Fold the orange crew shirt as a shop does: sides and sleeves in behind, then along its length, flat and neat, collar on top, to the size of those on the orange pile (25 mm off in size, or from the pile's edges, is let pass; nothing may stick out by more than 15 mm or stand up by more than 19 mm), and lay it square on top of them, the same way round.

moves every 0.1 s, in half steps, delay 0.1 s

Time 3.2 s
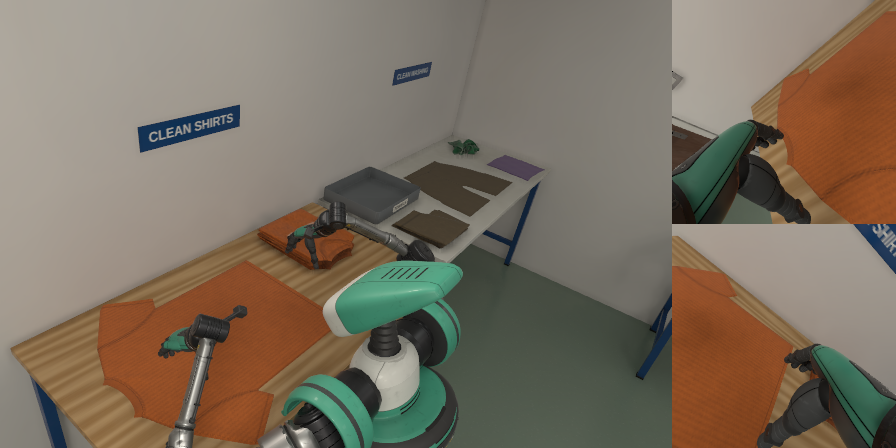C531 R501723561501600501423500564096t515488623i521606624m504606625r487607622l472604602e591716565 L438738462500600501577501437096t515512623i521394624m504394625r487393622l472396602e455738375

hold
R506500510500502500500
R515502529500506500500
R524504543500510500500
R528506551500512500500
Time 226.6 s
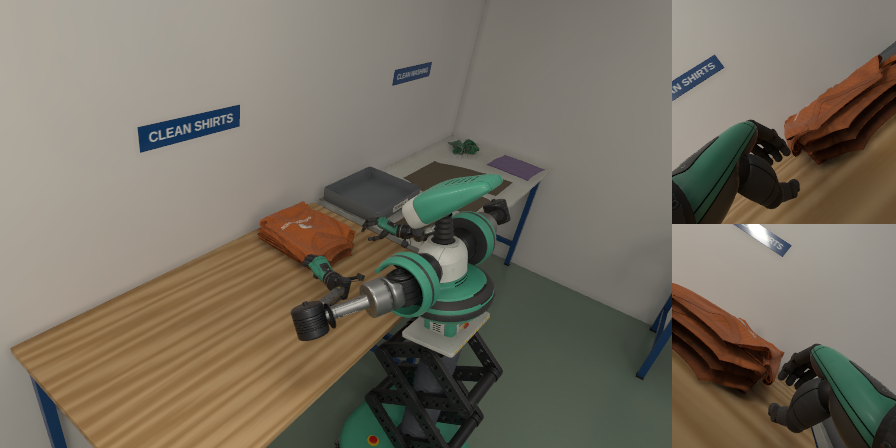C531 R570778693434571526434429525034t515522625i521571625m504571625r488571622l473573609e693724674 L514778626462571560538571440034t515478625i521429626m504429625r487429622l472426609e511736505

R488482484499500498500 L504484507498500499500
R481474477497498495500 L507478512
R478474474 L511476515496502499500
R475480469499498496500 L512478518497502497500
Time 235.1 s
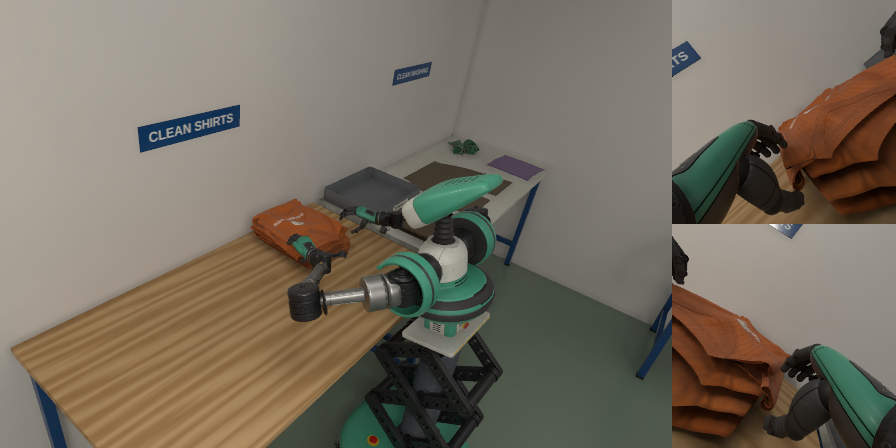C531 R548775704439576522428435525066t515506624i521587625m504587626r488587622l472590609e678738680 L499772646467577555539564434065t515493625i521413626m504413625r487412622l473412609e506732520

R490496497 L500496508
R490496497 L500496508
R490496497 L500496508
R491498496 L502498509
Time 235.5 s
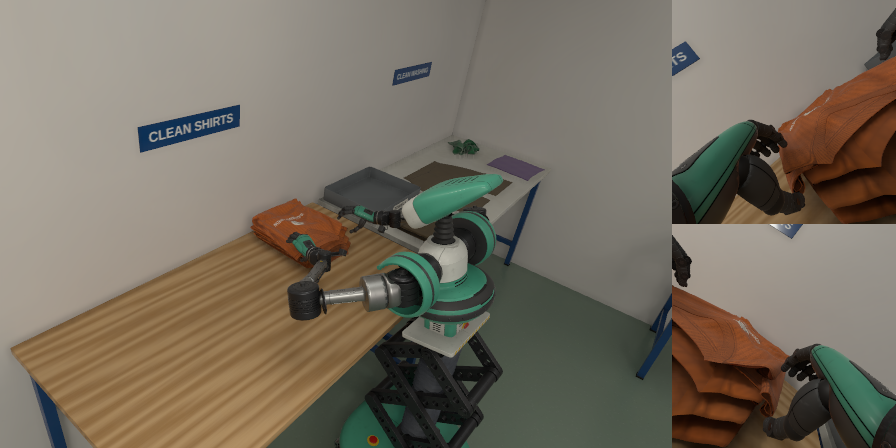C531 R546774704439576522428435525068t515505624i521588625m504588626r488588622l472591609e676738681 L499771647467577555539564434067t515494625i521412626m504412625r487411622l473412609e506732521

R491500494 L504500507
R492498492 L506500508
R492498492 L506500508
R492498492e493494504 L507500506
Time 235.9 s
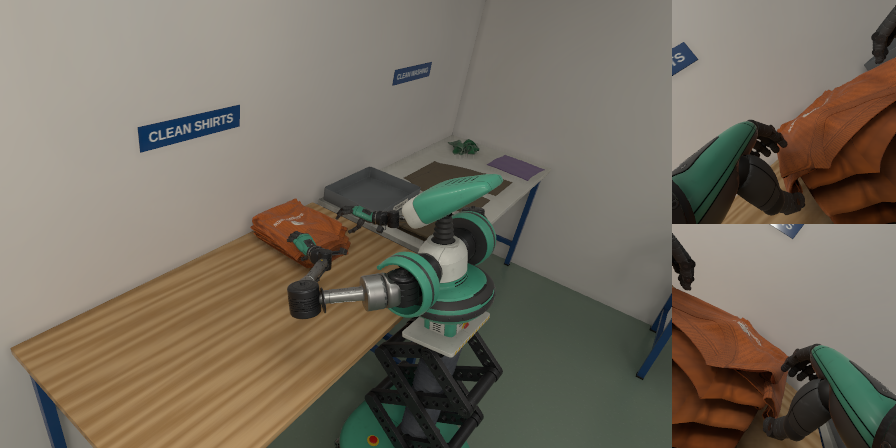C531 R544774702439576522428435525068t515505624i521588625m504588626r488588622l472591609e674738681 L500771649467577555539564434067t515494625i521412626m504412625r487411622l473412609e505732523

R493500494e493494504 L505500505
R495498495e495498503 L505498505
R495502495t500501500 L503500505
R497500495
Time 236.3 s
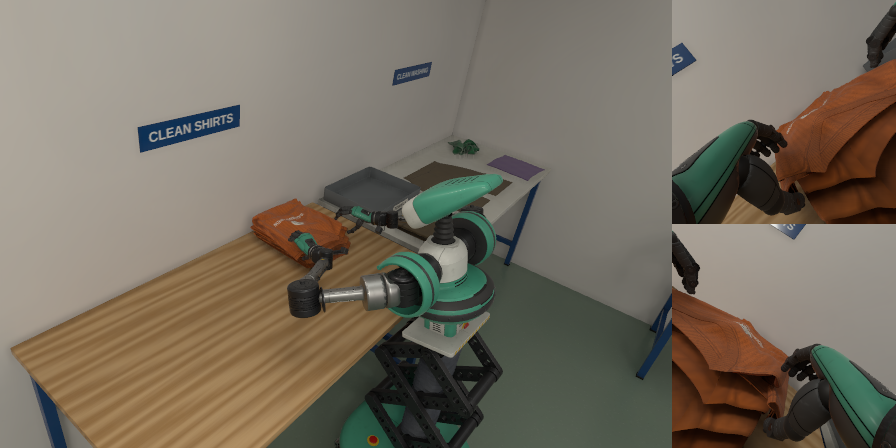C531 R543774701439576522428435525068t514505624i521588625m504588626r488588622l472591609e673738682 L501771650467577555539564434067t515494625i521412626m504412625r487411622l473412609e505733525

hold
Rt502502501
Rt503502501
hold
L502498501
R497498497t504502500 L503500503
R497498495
